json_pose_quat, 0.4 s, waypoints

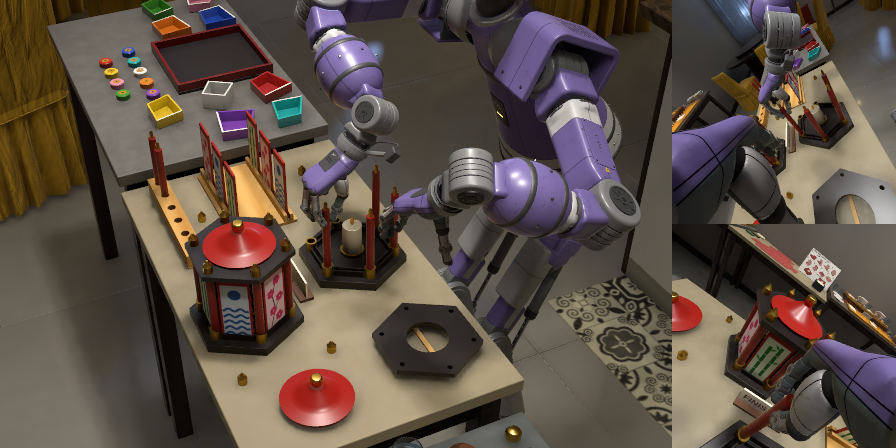R 486 110 122, 2 -1 -100, 100 1 2, 8, tips 16 33 124, 24 55 125, 6 57 125, -10 43 56. L 415 364 223, 0 0 -100, -36 93 0, 96, tips 15 12 123, 21 -106 124, 4 -106 125, -13 -107 122. Base. Camera 1036 1502 1270, -30 -73 -61, -92 39 -2
{"right": {"position": [0.486, 0.110, 0.122], "rotation": [0.014, 0.705, 0.709, 0.003], "gripper": 0.008, "thumb": [0.016, 0.033, 0.124], "index": [0.024, 0.055, 0.125], "middle": [0.006, 0.057, 0.125], "ring": [-0.010, 0.043, 0.056]}, "left": {"position": [0.415, 0.364, 0.223], "rotation": [0.002, -0.181, 0.984, -0.001], "gripper": 0.096, "thumb": [0.015, 0.012, 0.123], "index": [0.021, -0.106, 0.124], "middle": [0.004, -0.106, 0.125], "ring": [-0.013, -0.107, 0.122]}, "base": [0.000, 0.000, 0.000]}

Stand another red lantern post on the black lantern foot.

{"right": {"position": [0.486, 0.110, 0.113], "rotation": [0.014, 0.704, 0.710, 0.004], "gripper": 0.000, "thumb": [0.016, 0.042, 0.121], "index": [0.023, 0.051, 0.124], "middle": [0.006, 0.051, 0.123], "ring": [-0.010, 0.042, 0.056]}}
